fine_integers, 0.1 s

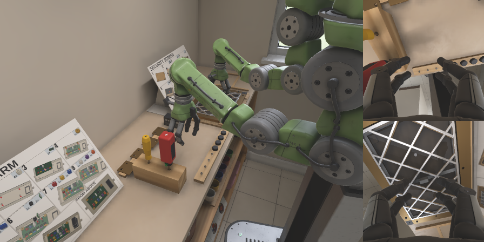R 352 -512 83, 0 0 -100, 87 -49 0, 55, tips 18 -36 147, 18 35 146, -18 35 147, -18 -35 147. L 432 -21 148, -1 1 -100, -45 -89 0, 55, tips 18 35 146, 18 -35 146, -18 -35 146, -18 36 146. Base. Camera 274 640 676, 20 -80 -56, -97 -23 -3
35186,-51203,8285,27093,15876,-23,5526,1837,-3605,14679,1842,3521,14638,-1842,3550,14684,-1842,-3542,14658,43176,-2086,14776,-30512,7259,188,5460,1842,3515,14597,1842,-3545,14629,-1842,-3548,14631,-1842,3552,14645,0,0,0

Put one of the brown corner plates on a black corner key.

35233,-51229,8676,28270,13709,-33,5584,1837,-3645,14623,1842,3534,14660,-1842,3654,14639,-1842,-3604,14662,47773,-2923,15805,-30712,6603,104,5506,1842,3509,14597,1842,-3578,14633,-1842,-3580,14636,-1842,3585,14648,-10,-22,-1
